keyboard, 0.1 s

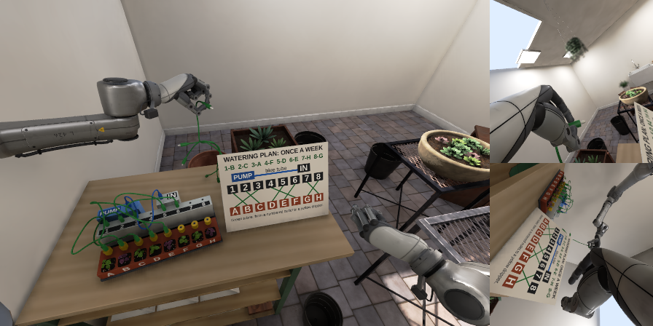R 331 473 325, 9 21 97, -96 -23 14, 15, tips 15 29 134, 16 73 136, 7 47 80, -11 43 71. L -119 282 580, 53 76 38, -52 65 -56, 0, tips 18 -39 122, 19 -60 123, 7 -49 68, -11 -46 60. Base. Head 7 42. Camera 715, 0 67 74, 100 0 0

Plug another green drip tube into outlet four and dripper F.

L> a4 r4 s5 i3 q2 j2
